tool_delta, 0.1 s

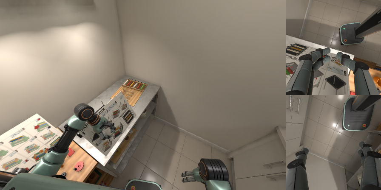R 298 696 52, 11 99 -4, -99 11 6, 126, tips 0 -75 146, 12 74 147, -12 74 147. L -201 594 260, 33 94 -4, -28 6 -96, 15, tips 0 17 146, 12 -16 147, -12 -15 147. Base. Head 7 44. Camera 1680, 0 70 72, 100 0 0

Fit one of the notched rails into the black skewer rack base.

R499500500500500500500 L500500500500500500501t500500500i500501500m500500500 B534488505
